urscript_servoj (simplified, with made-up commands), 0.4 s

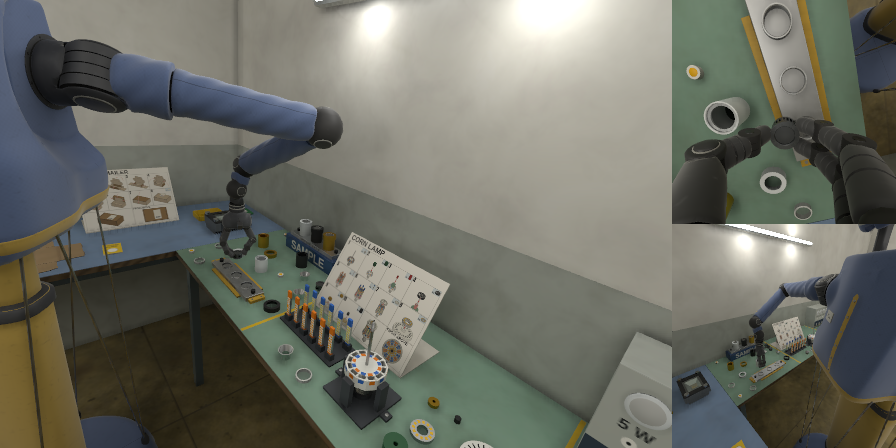R joints 63 79 -98 123 -63 -23 25, 447 -490 94, 0 -1 -100, -25 97 -1, 29, tips 0 -27 176, 15 24 178, -15 24 178. Torso joints 888. Base. Camera -833 -721 730, 93 -12 -36, -9 -99 10
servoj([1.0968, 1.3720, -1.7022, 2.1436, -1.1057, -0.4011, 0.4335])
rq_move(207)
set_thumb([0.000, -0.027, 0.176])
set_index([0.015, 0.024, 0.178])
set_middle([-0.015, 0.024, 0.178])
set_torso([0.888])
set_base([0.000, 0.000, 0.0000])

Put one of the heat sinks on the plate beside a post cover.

servoj([1.0788, 1.2665, -1.6931, 2.1140, -1.1220, -0.4308, 0.4862])
rq_move(231)
set_thumb([0.000, -0.017, 0.173])
set_index([0.015, 0.016, 0.176])
set_middle([-0.015, 0.015, 0.175])
